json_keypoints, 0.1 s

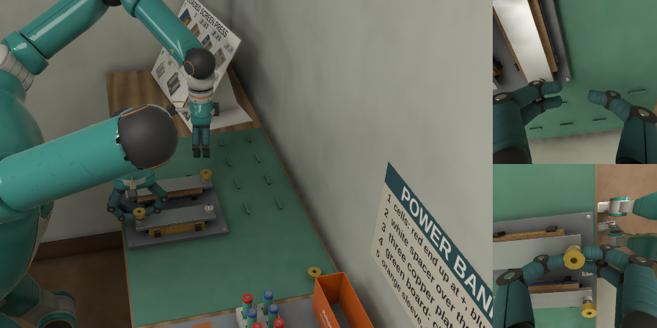R 339 -57 871, 1 0 -100, -100 5 -1, 18, tips 0 -20 129, 12 17 129, -12 13 131. L 516 123 904, 0 -1 -100, 24 97 -1, 33, tips 0 26 130, 12 -24 130, -12 -24 131. Base. Camera 331 -1036 1690, 20 79 -58, 97 -24 1
{"right": {"points": [337.7, -57.1, 990.7, 358.0, -57.5, 870.9, 320.1, -55.7, 870.5], "thumb": [0.0, -20.4, 129.3], "index": [11.5, 16.6, 129.2], "middle": [-11.5, 12.6, 130.7]}, "left": {"points": [516.0, 124.0, 1023.7, 522.1, 149.2, 903.6, 509.4, 97.5, 903.9], "thumb": [0.0, 26.0, 129.5], "index": [11.5, -24.2, 130.3], "middle": [-11.5, -24.4, 130.6]}, "base": [0.0, 0.0, 0.000]}

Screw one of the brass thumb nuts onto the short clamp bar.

{"right": {"points": [339.1, -59.3, 989.7, 349.6, -64.8, 869.8, 330.4, -52.5, 869.7], "thumb": [0.0, -16.7, 128.1], "index": [11.5, 12.7, 128.0], "middle": [-11.5, 9.2, 129.2]}, "left": {"points": [516.1, 123.5, 1023.7, 522.3, 148.9, 903.6, 509.6, 97.0, 903.9], "thumb": [0.0, 26.2, 129.6], "index": [11.5, -24.3, 130.2], "middle": [-11.5, -24.5, 130.5]}, "base": [-0.1, -0.1, 0.000]}
